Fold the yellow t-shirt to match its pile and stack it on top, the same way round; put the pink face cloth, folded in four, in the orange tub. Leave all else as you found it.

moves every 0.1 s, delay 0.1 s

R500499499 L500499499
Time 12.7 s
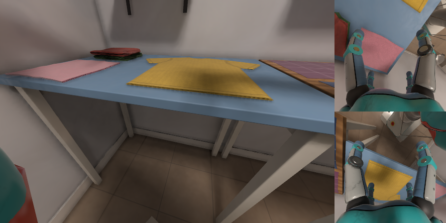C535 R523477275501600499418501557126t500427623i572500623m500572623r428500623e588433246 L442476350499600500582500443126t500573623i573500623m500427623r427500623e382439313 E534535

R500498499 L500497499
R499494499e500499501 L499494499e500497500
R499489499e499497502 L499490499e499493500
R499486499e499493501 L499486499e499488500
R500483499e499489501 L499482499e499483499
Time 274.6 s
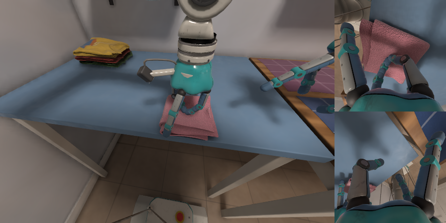C547 R570536292500600500483500402041t500473623i592500612m500527623r404500608e630480252 L509552301500600500418500557000t500503621i586500617m500496622r410500614e438482310 E509546

Li496500502m500532472
Lt500479484i496500502r503500502
L500500500t500478484i498500501
L500501500i497500501
L500501499i497500501r501500501
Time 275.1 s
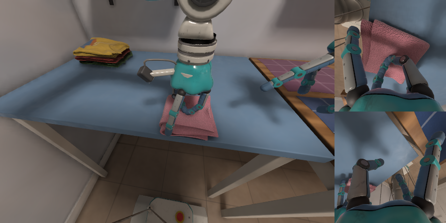C547 R570536292500600500483500402041t500473623i592500612m500527623r404500608e630480252 L509552301500600500418500557000t500502622i580500620m500495623r416500618e438482310 E509546

L500501499m500533471r502500501
Li497500501
L500501499i498500501r501500500
Lr502500501
Lr503500501
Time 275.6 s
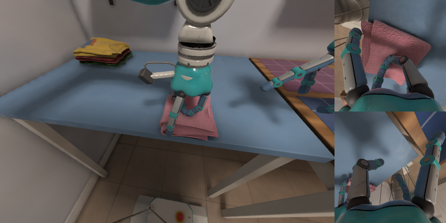C547 R570536292500600500483500402041t500473623i592500612m500527623r404500608e630480252 L509553301500600500418500557000t500502622i576500622m500495623r420500620e439483310 E509546

Lr504500502
L500500500
Lr504500502
L500500499
hold
L500500499
hold
Lr501500500
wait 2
L499500498
L499500497
L499500494
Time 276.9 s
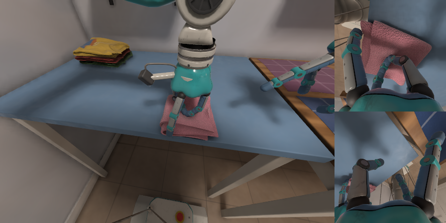C547 R570536292500600500483500402041t500473623i592500612m500527623r404500608e630480252 L509554300500600500418500557000t500502622i576500622m500495623r425500622e439483310 E509546

L499500491
L498500490
L498500490
L498501490
L498501489
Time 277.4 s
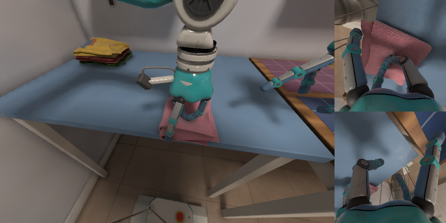C547 R570536292500600500483500402041t500473623i592500612m500527623r404500608e630480252 L508554297500600500418500557000t500502622i576500622m500495623r425500622e438484310 E509546

L498500489
L498500490
L498501490
L498501489
L498500490
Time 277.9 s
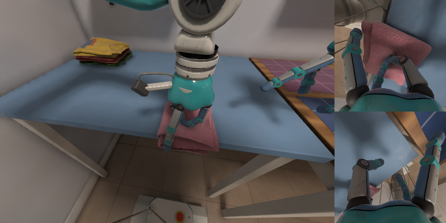C547 R570536292500600500483500402041t500473623i592500612m500527623r404500608e630480252 L507554292500600500418500557000t500502622i576500622m500495623r425500622e439484309 E509546

L498500492
L499501494
hold
Lt500478483
hold
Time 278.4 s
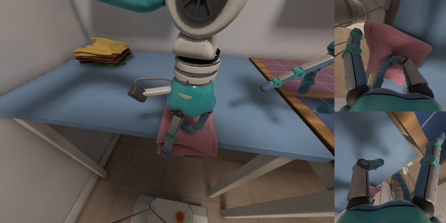C547 R570536292500600500483500402041t500473623i592500612m500527623r404500608e630480252 L507554289500600500418500557000t500502622i576500622m500495623r425500622e439485309 E509546

hold
hold
hold
L500493499
L499487500500501500500
L499484501502503500500
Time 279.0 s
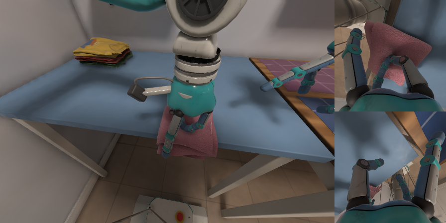C547 R570536292500600500483500402041t500473623i592500612m500527623r404500608e630480252 L507552289500600500418500557000t500502622i576500622m500495623r425500622e438483310 E509546

L500483502504504500500
L499484503505505499500
L498485504505506499500
L497487505505506500500
L497489506505506500500
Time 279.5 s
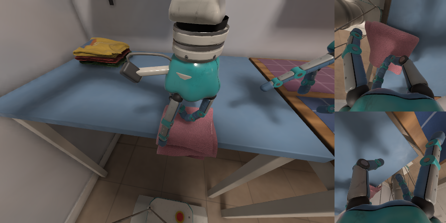C547 R570536292500600500483500402041t500473623i592500612m500527623r404500608e630480252 L506544291502600507423496564000t500502622i576500622m500495623r425500622e438477311 E509546

L497492506504505499500
L498495506503504499500t500479483m500532471
L499497503502502500500t500485488i494500502m500526480r505500502
Lt500492493m500517488r506500502
Lt500499498i494500502m500506496r506500502
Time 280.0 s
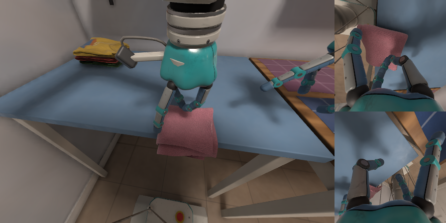C547 R570536292500600500483500402041t500473623i592500612m500527623r404500608e630480252 L505542295503599513428493569000t500502622i573500623m500495623r427500622e437475311 E509546

Lt500501499i502500500m500503498r499500500
Lt500500499i506500498m500502498r494500498
Lt500510503m500492503r494500498
Lt500528507i502500499m500469508r498500499
Lt500552506i499500501m500447506r501500501
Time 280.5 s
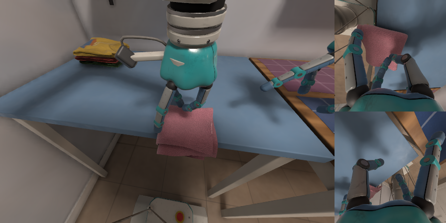C547 R570536292500600500483500402041t500473623i592500612m500527623r404500608e630480252 L505542294503599513428493569004t500509623i575500622m500492624r425500622e437475312 E509546

Lt500558499i497500501m500445501r502500501
Lt500538496m500455493r502500501
Lt500522494
Lt500510496
hold
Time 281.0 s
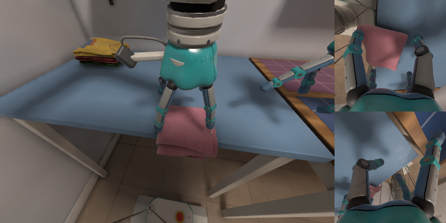C547 R570536292500600500483500402041t500473623i592500612m500527623r404500608e630480252 L505542294503599513428493569126t500570625i572500623m500430625r427500623e437475311 E509546

Lm500498499 B499500500
Lt500500499 B491500500
Lt500499500 B477500500
Lt500498500m500501500 B464500500
L499497496 B454500500
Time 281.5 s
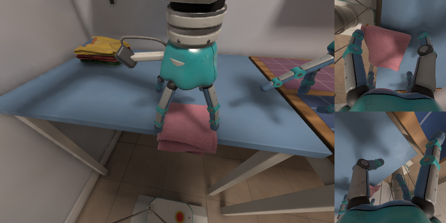C547 R570537292500600499483499402041t500473623i592500612m500527623r404500608e630479251 L505542294503599513428493569126t500574623i572500623m500427623r427500623e437475310 E509546

B448500500
B447500500
B454500500
B465500500
B479500500
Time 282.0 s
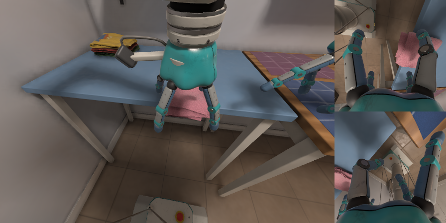C546 R570536293500600500483500402041t500473623i592500612m500527623r404500608e630480252 L505541295503599513428493569126t500573623i572500623m500428623r427500623e437475311 E509546

hold
hold
hold
hold
hold
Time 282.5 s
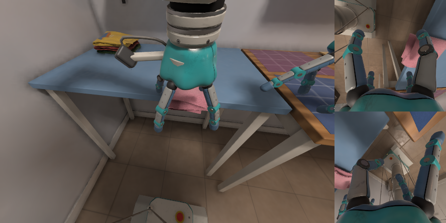C547 R570536292500600500483500402041t500473623i592500612m500527623r404500608e630480252 L505542295503599513428493569126t500573623i572500623m500428623r427500623e437475311 E509546

hold
L500500500502501500500t500495500i495500500m500504499r505500500 B500500500
L499500499505502499500t500487500i487500500m500512499r512500500
L499501498508504498500m500511500r512500500
L498502500510505498500t500490500i489500500m500511500r511500500
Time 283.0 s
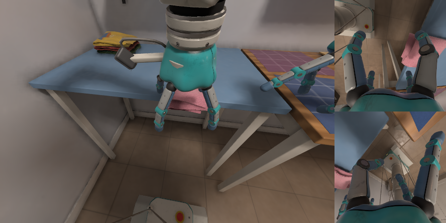C547 R570536292500600500483500402041t500473623i592500612m500527623r404500608e630480253 L505542295504598518429490570116t500564623i564500623m500435623r435500624e437474312 E509546

L498504501512506498500t500494500i496500500m500505500r504500500
L498505500514507498500i497500500m500504500r504500500
L498505500515508497500t500500502i490500501m500509501r510500501
L498505500515508497500t500504500i498500500m500501500r502500500
L499506500515507497500t500501500i496500500m500504500r503500500
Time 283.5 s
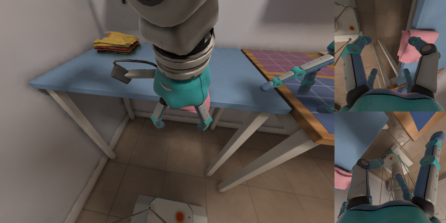C547 R570536292500600500483500402041t500473623i592500612m500527623r404500608e630480252 L504545296513591540438475575098t500557624i554500624m500446624r446500624e439475311 E509546

L499506501515507497500t500488499i485500499m500516499r516500499
L499506501515507498500t500497499i503500499m500498499r498500499
L499506501515508498500
L499507501515508497500i510500500m500490500
L499507501515507497500
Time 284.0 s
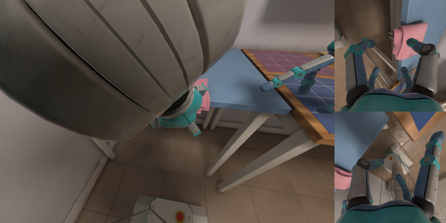C547 R570536292500600500483500402041t500473623i592500612m500527623r404500608e630480252 L504548297523577560446459574091t500554623i551500623m500449623r449500623e443477310 E509546

L499508501515505496500
L500508502515504495500r499500500
L500508502516504494500
L500508502516503494500
L500509502515503494500
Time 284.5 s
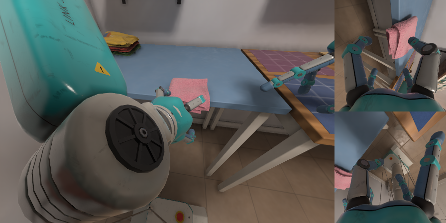C547 R570536292500600500483500402041t500473623i592500612m500527623r404500608e630480252 L504553299537552577449442564099t500556623i556500623m500444623r444500623e449486306 E509546

L500509503515503494500e512516491
L500509503516503494500
L501509503516503494500e504523490
L501509503514503494500e496526491
L500508503511502495500e492524492
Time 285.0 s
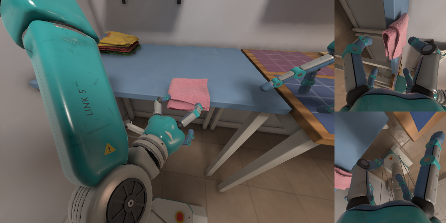C547 R570536292500600500483500402041t500473623i592500612m500527623r404500608e630480252 L505557301547523585445432548099t500556623i556500623m500444623r444500623e452498301 E509546

L500505502508502497500e492518493
L500503501506501498500e494512495
hold
L500500499501500500500
hold
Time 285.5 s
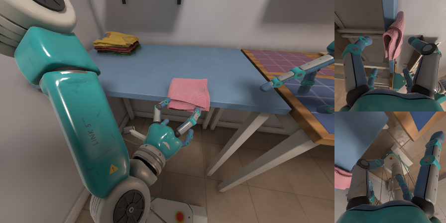C547 R570537292500600500483500402041t500473623i592500612m500527623r404500608e630480252 L505560302549511586442430542099t500556623i556500623m500444623r444500623e450504299 E509546

hold
L502499503500499499500e497502500
L505499507501498499500e494505499
L507498510501497499500e492507499
L508498512501497499500e491509498
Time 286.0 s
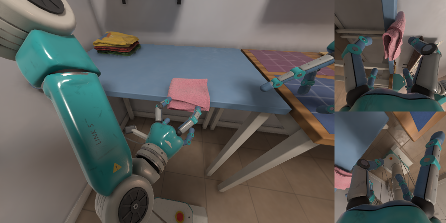C547 R570537292500600500483500402041t500473623i592500612m500527623r404500608e630480252 L506560303548510587441430540099t500556623i556500623m500444623r444500623e449505299 E509546

L509499512502497499500e491510497
L508499513502496500500e492511495
L508499513502496500500e492511495
L507499512501496499500e494512494
L507498512502495499500e496512493
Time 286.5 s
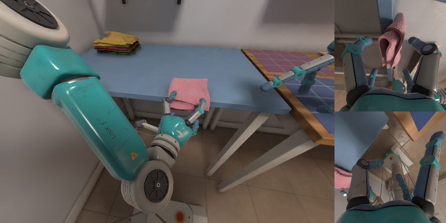C547 R570536292500600500483500402041t500473623i592500612m500527623r404500608e630480252 L511560311541506591438429533099t500556623i556500623m500444623r444500623e444511296 E509546

L507498512502495499500e501508493
L506499510501496499500
L504499507501497499500
L502499503
hold
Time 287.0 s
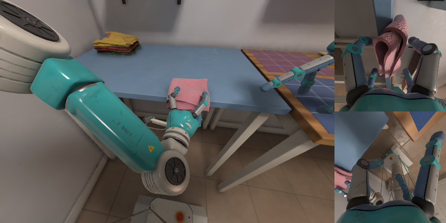C547 R570537292500600500483500402041t500473623i592500612m500527623r404500608e630480252 L514560317534503594434430527099t500556623i556500623m500444623r444500623e445514294 E509546

hold
Lt500495500i496500500m500503500r505500500
L500498500m500504500r506500500
Lt500495500i496500500m500504500
Li495500500m500504500r506500500
Li495500500m500504500r506500500
Lt500499500i495500500m500504500
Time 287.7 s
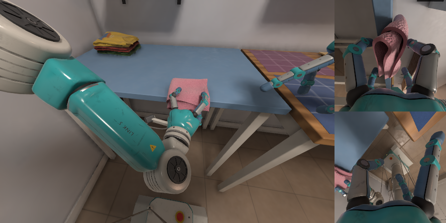C547 R570537292500600500483500402041t500473623i592500612m500527623r404500608e630480252 L514560317534503594434430527089t500550623i551500623m500448623r451500623e445514294 E509546

Lt500498500i495500500m500505500r505500500
Lt500497500i495500500m500505500r505500500
Lt500497500i495500500m500505500r505500500
Lt500496500i495500500m500505500r505500500
Lt500495500i495500500m500505500r505500500
Lt500495500i495500500m500505500r505500500
Lt500495500i495500500m500505500r505500500
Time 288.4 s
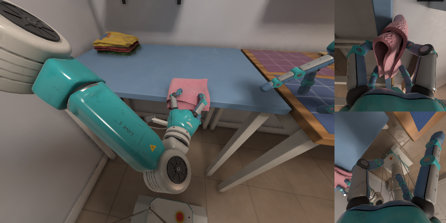C547 R570537292500600500483500402041t500473623i592500612m500527623r404500608e630480252 L514560317534503594434430527071t500543623i540500623m500459623r462500623e445514294 E509546

Lt500495500i495500500m500505500r505500500
Lt500495500i495500500m500505500r505500500
Lt500495500i495500500m500505500r505500500
Lt500496500i495500500m500505500r505500500
Lt500496500i494500500m500505500r505500500
Lt500496500m500506500r505500500
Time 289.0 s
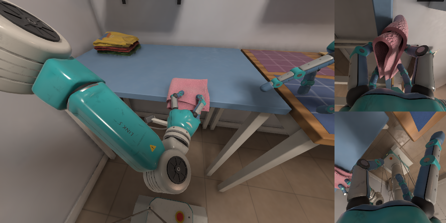C547 R570537292500600500483500402041t500473623i592500612m500527623r404500608e630480252 L514560317534504594434430527059t500537623i536500623m500465623r467500623e445514294 E509546

Lt500496500i499500499m500506499r505500500
Lt500496500m500506500r505500500
Lt500495500m500505500r505500500
Li499500500m500505500r505500500
Lt500495500i499500500m500505500r506500500
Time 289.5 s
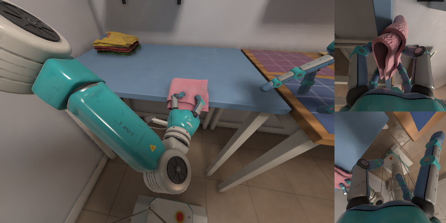C547 R570537292500600500483500402041t500473623i592500612m500527623r404500608e630480252 L514560317534503594434430527045t500531623i537500623m500473623r473500624e445514294 E509546

Lt500495500i499500500m500505500r506500500
Lt500495500m500505500r507500499
Lt500494500m500505500r508500499
Lt500494500i499500500m500505500r508500499
Lt500493499m500505500r508500499
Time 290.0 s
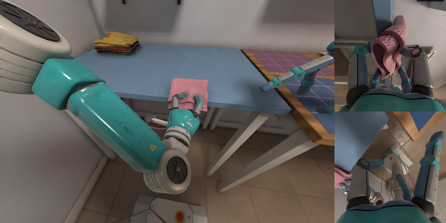C547 R570537292500600500483500402041t500473623i592500612m500527623r404500608e630480252 L514560317534503594434430527035t500527624i537500623m500479623r477500624e445514294 E509546

Lt500497499i499500500m500506500r504500499
Lm500506500
Li499500500m500506500r503500498
Lm500507499
Lm500507499
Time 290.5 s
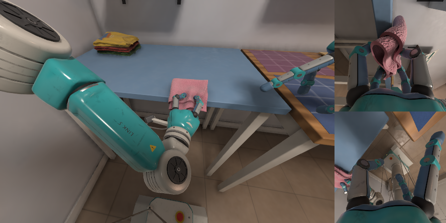C547 R570537292500600500483500402041t500473623i592500612m500527623r404500608e630480252 L514560317534503594434430527028t500526624i537500623m500485624r477500625e445514294 E509546

Lm500508499
Lm500507499
Lm500508499
Lm500509500
Lm500510501
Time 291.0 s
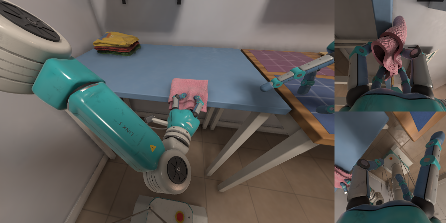C547 R570537292500600500483500402041t500473623i592500612m500527623r404500608e630480252 L514560317534503594434430527022t500526624i537500623m500491625r477500625e445514294 E509546

Lm500510499
Lt500488496i485500497m500517488r517500493
Lt500479491i472500490m500529475r530500484
Lt500473485i462500482m500534464r537500475
Lm500533468
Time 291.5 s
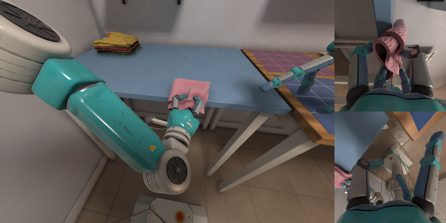C547 R570537292500600500483500402041t500473623i592500612m500527623r404500608e630480252 L514560317534504594434430527012t500523623i536500623m500498624r479500623e445514294 E509546

L501497500t500478487m500532470r534500477
hold
L501496500
hold
L501495500
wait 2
L501495500
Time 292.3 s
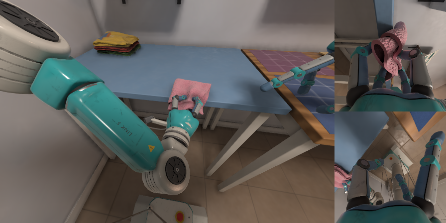C547 R570537292500600500483500402041t500473623i592500612m500527623r404500608e630480252 L514560317535504594434431528008t500520621i535500624m500499623r481500622e444514294 E509546

L501494500
hold
hold
L501494500
hold
L501493501
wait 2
L501492501
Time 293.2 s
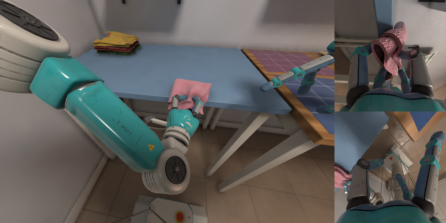C547 R570537292500600500483500402041t500473623i592500612m500527623r404500608e630480252 L514560316535505594433431528008t500520621i535500624m500499623r481500622e444514294 E509546

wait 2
L501492501
L501491501t500479488
hold
L501491501
hold
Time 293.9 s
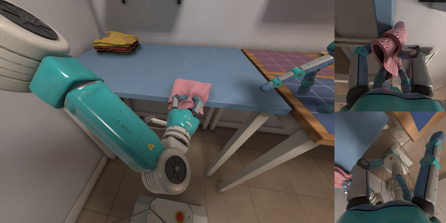C547 R570537292500600500483500402041t500473623i592500612m500527623r404500608e630480252 L514560316535505594433431529008t500520621i536500624m500499623r481500622e444513294 E509546

L501490501
hold
Lr533500478
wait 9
L500492501t500482491i465500484m500527477r529500482
L500493501t500499499i481500494m500503494r509500495
L501494501t500519502i502500499m500472501r483500501
L500495501t500526502i510500499m500461500r473500501
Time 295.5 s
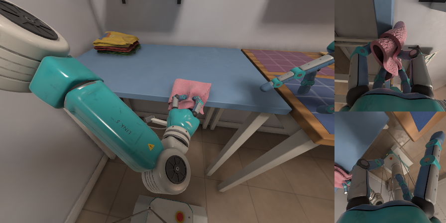C547 R570537292500600500483500402041t500473623i592500612m500527623r404500608e630480252 L514559316535505594433431528011t500521621i537500624m500497623r480500622e444514294 E509546

L499497502t500527501i509500499m500457500r471500500
L498500501t500516500i507500499m500466498
L499502500t500504500i506500500m500484499r493500500
L499503500i505500500m500495500
Li501500500
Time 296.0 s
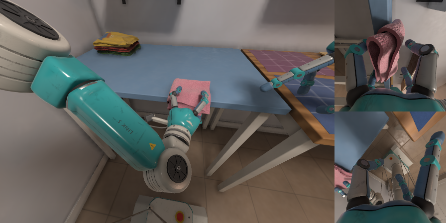C547 R570537292500600500483500402041t500473623i592500612m500527623r404500608e630480252 L514559317534503594434430526083t500548623i548500623m500452623r451500623e445514294 E509546

Li498500500r502500500
Lt500499500m500501500
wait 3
L500499498
L500499497
L499499496
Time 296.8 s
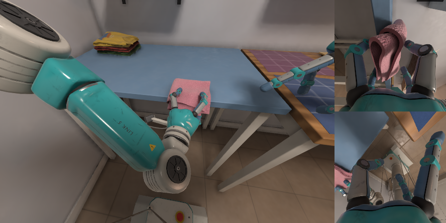C547 R570537292500600500483500402041t500473623i592500612m500527623r404500608e630480252 L514560317534503594434430527080t500547623i547500623m500453623r453500623e445514294 E509546

hold
L499498497
L500498497
hold
L500499499
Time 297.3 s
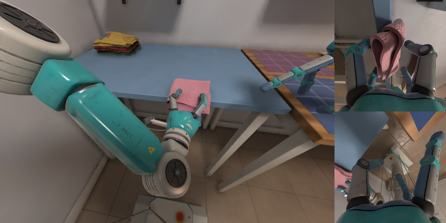C547 R570537292500600500483500402041t500473623i592500612m500527623r404500608e630480252 L514560315534503594434430527080t500547623i547500623m500453623r453500623e445514294 E509546

hold
hold
L500498498500497501500
L501498498499494501500
L502498498499493500500
L502498498499493500500
